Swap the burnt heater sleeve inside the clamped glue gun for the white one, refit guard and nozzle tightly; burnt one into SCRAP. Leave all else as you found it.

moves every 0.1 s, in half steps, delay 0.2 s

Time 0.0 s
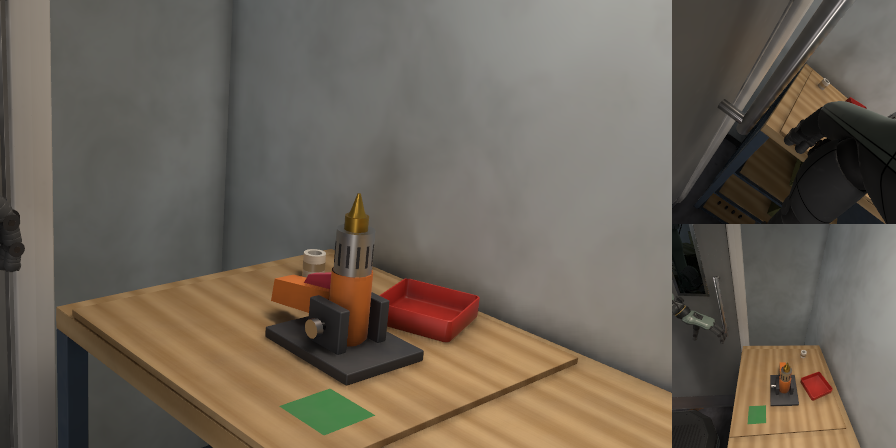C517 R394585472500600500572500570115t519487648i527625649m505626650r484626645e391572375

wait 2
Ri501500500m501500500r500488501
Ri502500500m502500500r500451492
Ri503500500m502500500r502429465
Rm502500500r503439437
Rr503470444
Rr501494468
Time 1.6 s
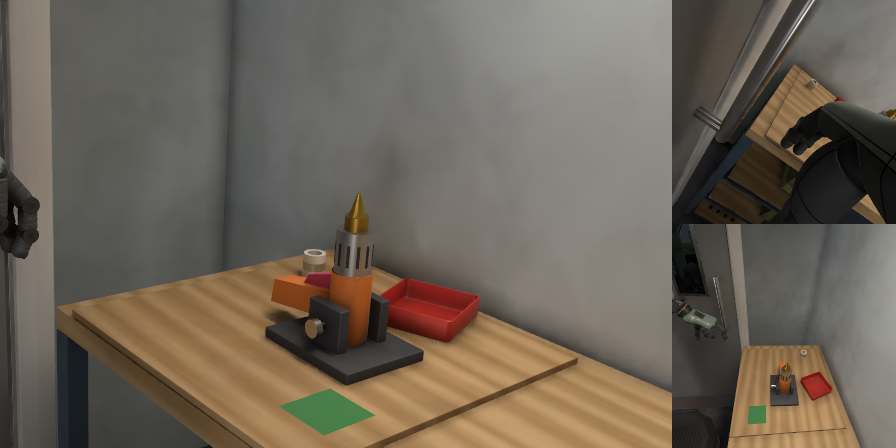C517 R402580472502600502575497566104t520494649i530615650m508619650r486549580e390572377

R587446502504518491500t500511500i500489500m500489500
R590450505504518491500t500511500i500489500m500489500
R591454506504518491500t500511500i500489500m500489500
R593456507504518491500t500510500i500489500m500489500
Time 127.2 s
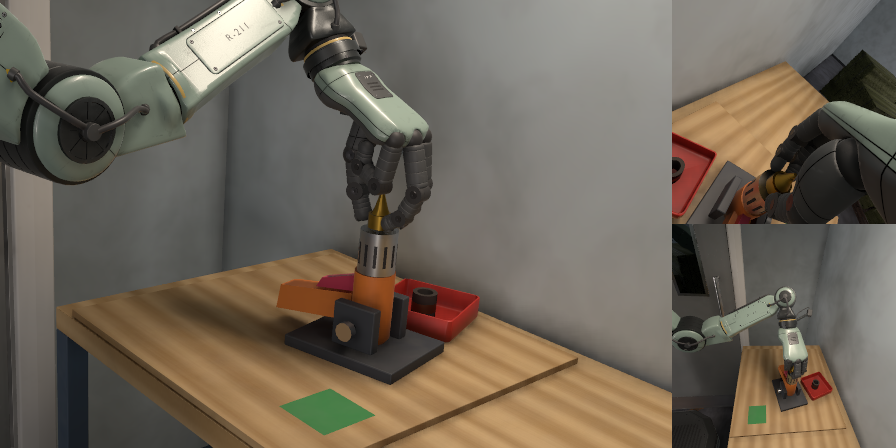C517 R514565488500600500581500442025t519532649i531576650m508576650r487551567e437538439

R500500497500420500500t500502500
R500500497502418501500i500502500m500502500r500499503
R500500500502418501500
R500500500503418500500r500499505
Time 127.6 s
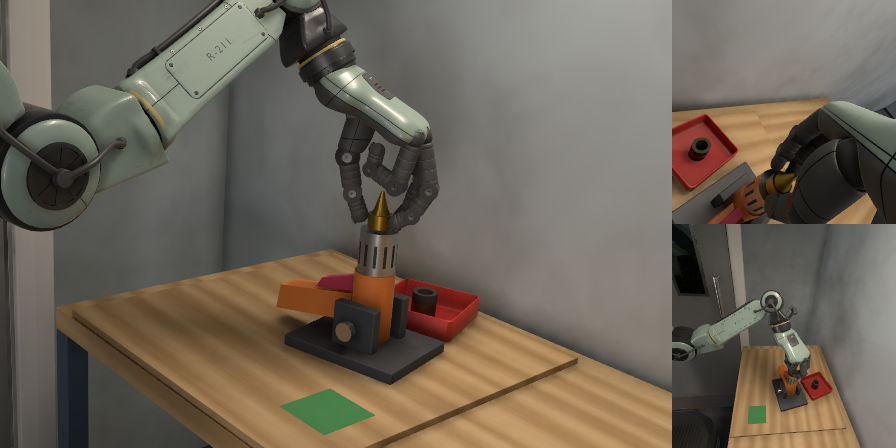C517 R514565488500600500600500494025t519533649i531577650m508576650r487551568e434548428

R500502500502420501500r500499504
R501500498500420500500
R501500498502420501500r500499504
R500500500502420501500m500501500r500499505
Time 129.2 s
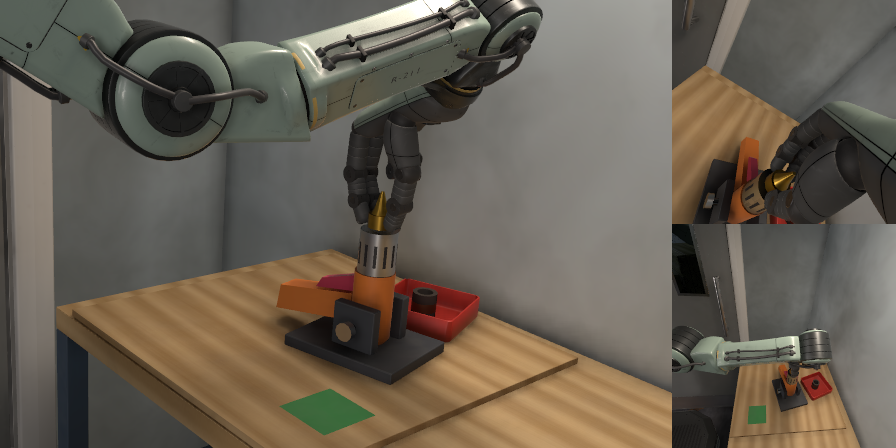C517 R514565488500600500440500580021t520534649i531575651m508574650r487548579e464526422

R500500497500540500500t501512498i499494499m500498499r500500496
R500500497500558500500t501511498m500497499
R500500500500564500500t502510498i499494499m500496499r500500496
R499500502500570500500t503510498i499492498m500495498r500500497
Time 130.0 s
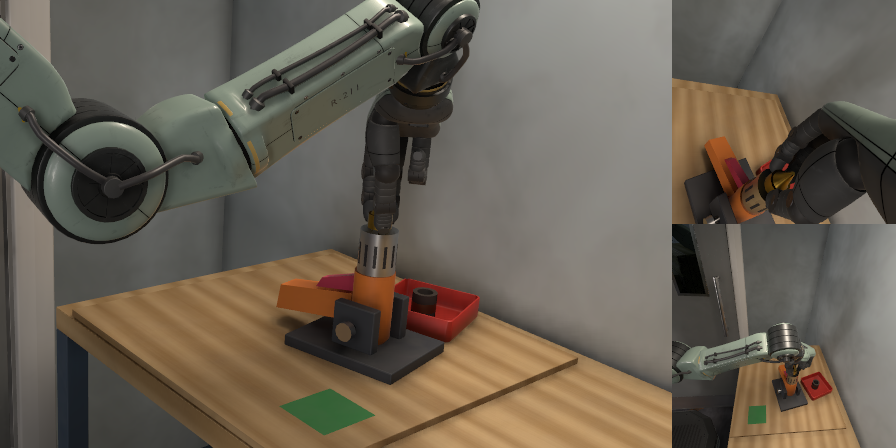C517 R515565488499600500516500599018t519536649i532574650m508573650r487548573e449545415

R499500502500582500500t503513496r500501497
R499500502498580499500
R498500503498578499500
R499500504498578499500r500502499
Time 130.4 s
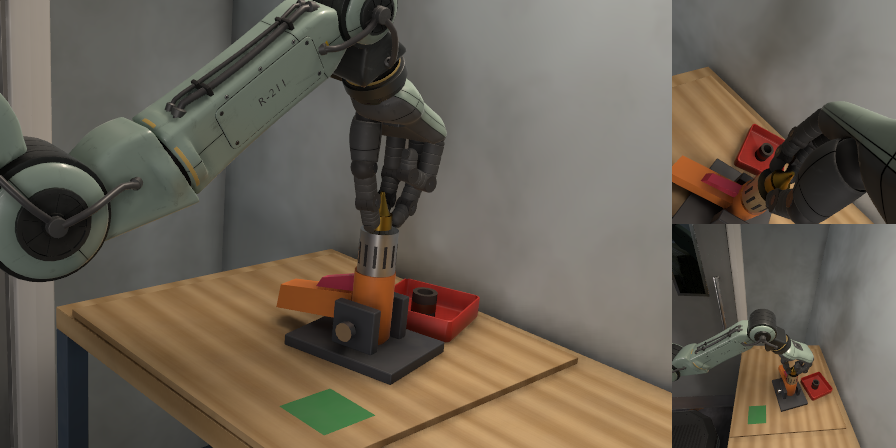C517 R514565487499600501565500576018t519536649i532574650m508573649r487550569e441550416

R499500504498578499500
R499500504498580499500
R499500504498582499500
R499500504497582500500t505513497r500500499
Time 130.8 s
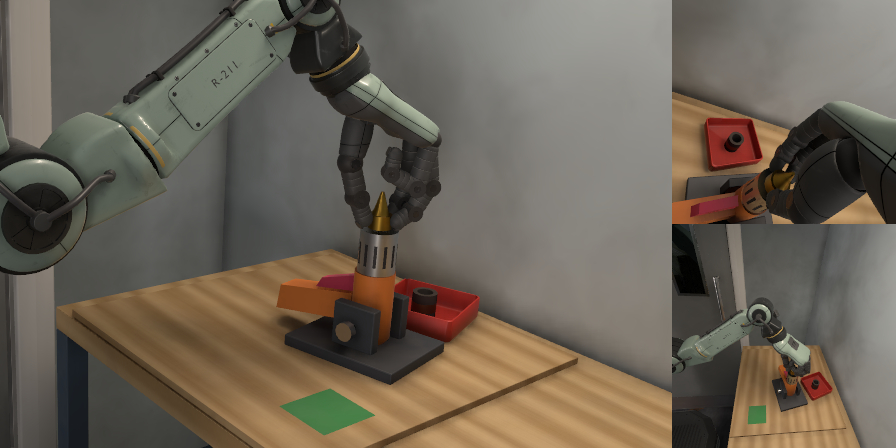C517 R514565487500600501598500518018t519536648i532574650m508572649r487552568e433551423

R502500504497582500500
R502500504497582500500
R499500504497570500500t503508498i499496499m500498499
R502498504497542500500t500502500i500499500m500499500r500500501
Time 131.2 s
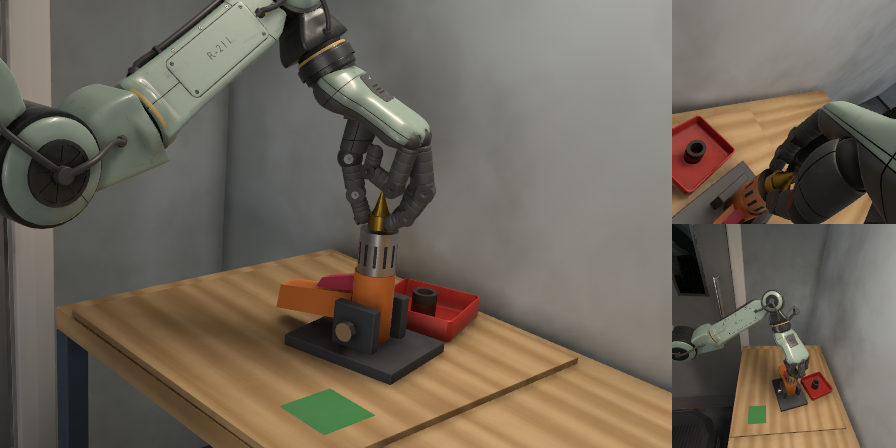C517 R514565487500600501593500464018t519536649i531573650m508572649r487552567e434545431

R502498504497516500500t500499500i500501500m500501500
hold
R500500503499500502500t501500500i500502500m500501500
Rt501499500i500502500m500501500
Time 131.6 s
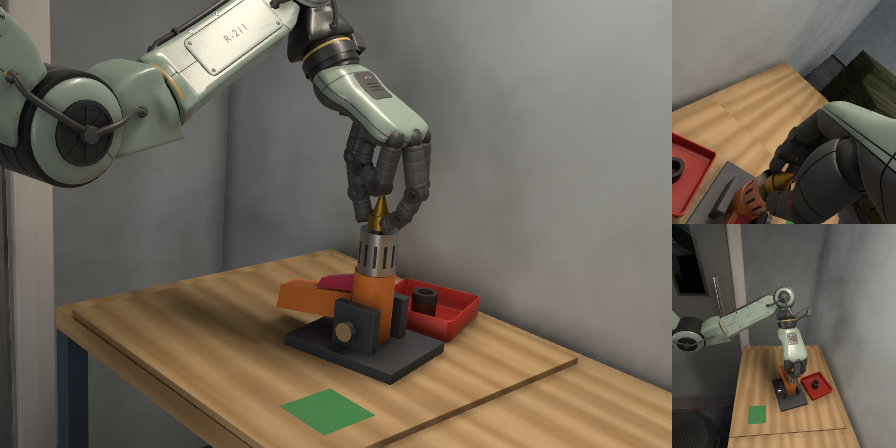C517 R514565488501600500580500440021t518534649i532574651m508574650r487552568e437538439

Rt501497500i500504500m500503500
Ri500503500
Rm500503499
R498500499500488500500t500501500
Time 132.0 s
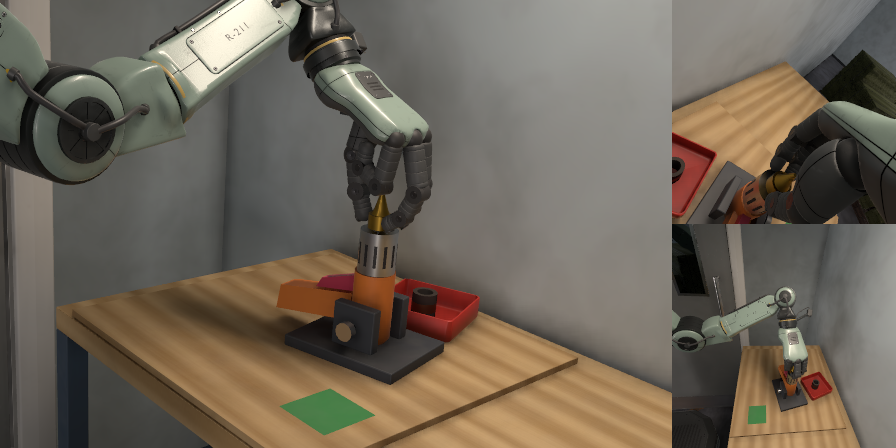C517 R514565488500600500580500440025t519533649i532577650m508576650r487552568e437537439

R498500499500456500500i500501500m500501500r500499501
R498500499500430500500r500498506
R500500497500420500500i499501500
R501500498502418501500r500499507
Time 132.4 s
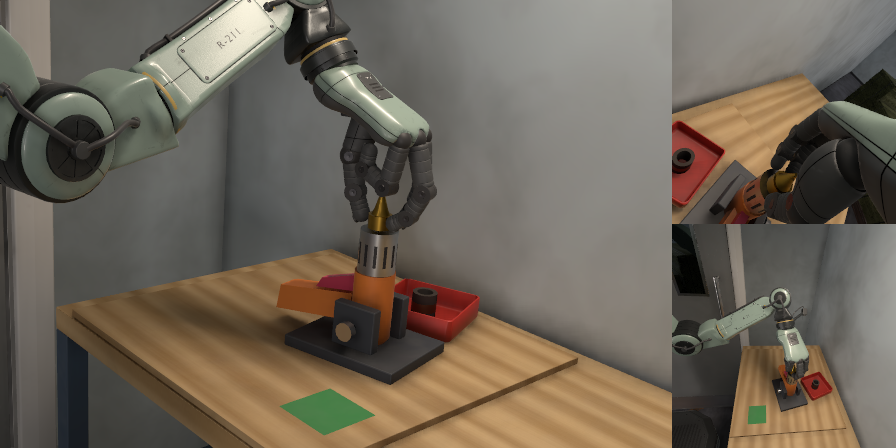C517 R514565488500600500591500459027t519532649i532579651m508578649r487551569e436541436

R501500498502418501500r500499506
R500500500500418500500i500500499r500499505
R500500500500418500500
R500500500502420501500
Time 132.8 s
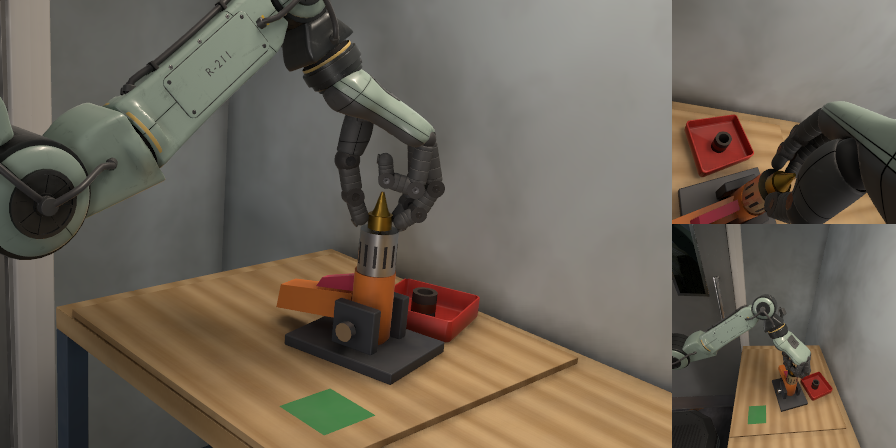C517 R514565488500600499598500520027t519533649i531579651m508578650r487549577e434550425

R501500498503420502500r500500501
R501500498503420502500
R503500500502420501500
R502500501502420501500
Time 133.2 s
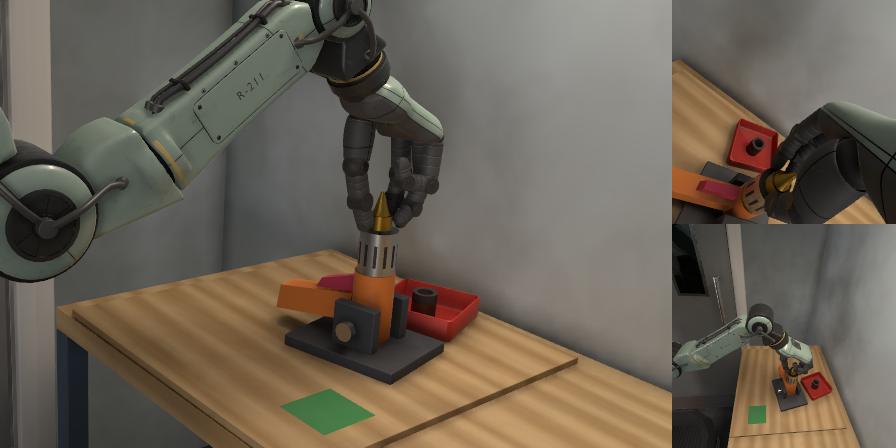C517 R514565488500600499568500573027t519533649i531579650m508578650r487549579e438551417

R500500500500420503500
R500500500500420503500
R500498500500418503500m500501500
R501498498500420503500t500504500i500498500m500498500
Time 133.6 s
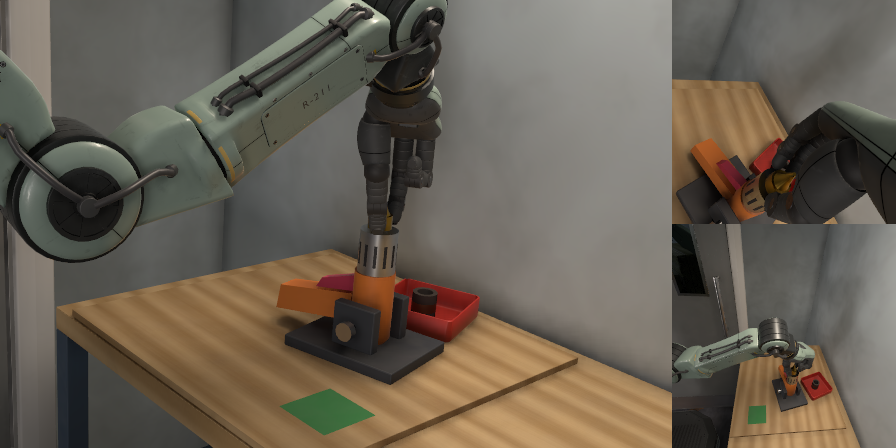C517 R514566488501600499506501600027t519533649i531579650m508578650r487549580e450543416

R500498500500428503500t500506500i500496500m500495500
R500498500500436503500
R500498500500440500500t500500499i500496500m500495500
R499498502500460500500t500500499i500496500m500501500
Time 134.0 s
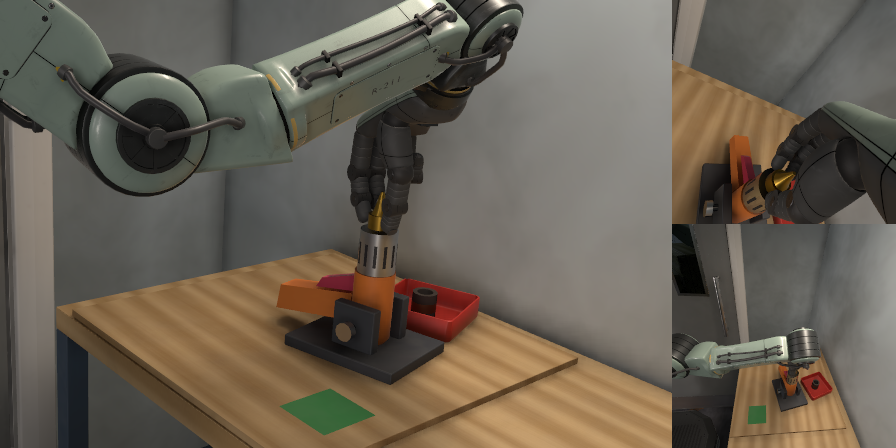C517 R514566488500600500457500590022t519535649i531577650m508576650r487549580e459532419

Rt500505499i499500500m500499499
R500500500500518500500t501512498i499499500m500497499r500500498
R501500498500546500500t501514497i499498499m500495498r500500496
R498500499500560500500t500511498m500496499
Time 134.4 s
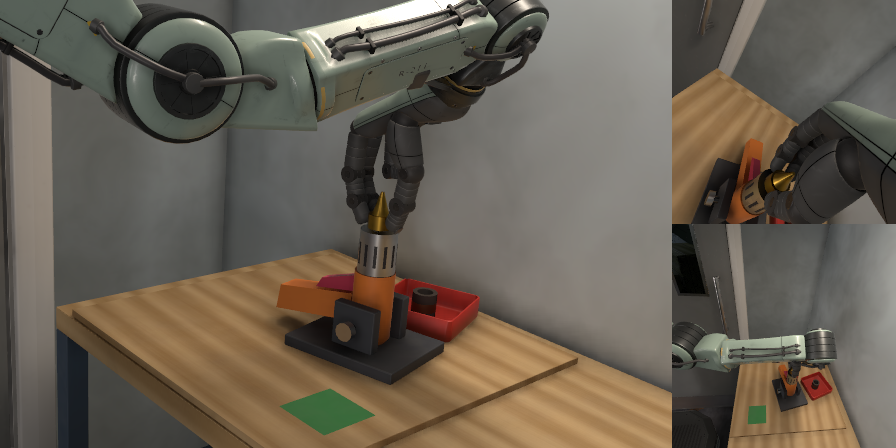C517 R514565488500600500439500579022t520534649i531575650m508575650r487549580e465522423

R497500500500566500500t501510497r500500496
R499500502500572500500t502511497i499496498m500495498r500500497
R499500502500580500500t503513497i499495499m500494498r500500497
R499500502500582500500t503514496r500500497
